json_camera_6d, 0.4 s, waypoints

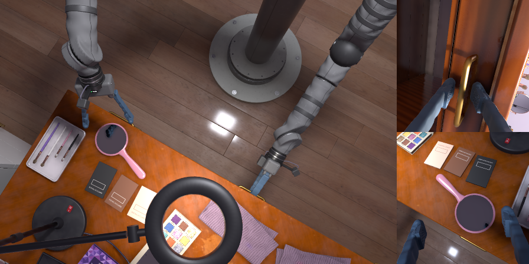R -279 -35 1026, 6 67 74, -99 10 -1, 124. L 192 232 1205, -47 85 23, -17 17 -97, 27. Camera 1250, 0 -13 -99
{"right": {"position": [-0.279, -0.035, 1.026], "rotation": [0.084, 0.736, -0.672, -0.995, 0.103, -0.012], "gripper": 0.124}, "left": {"position": [0.192, 0.232, 1.205], "rotation": [0.867, 0.494, -0.063, -0.166, 0.167, -0.972], "gripper": 0.027}}

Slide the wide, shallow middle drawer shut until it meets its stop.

{"right": {"position": [-0.279, -0.035, 1.027], "rotation": [0.084, 0.736, -0.672, -0.995, 0.103, -0.011], "gripper": 0.124}, "left": {"position": [0.219, 0.185, 1.193], "rotation": [0.866, 0.495, -0.061, -0.169, 0.176, -0.970], "gripper": 0.028}}
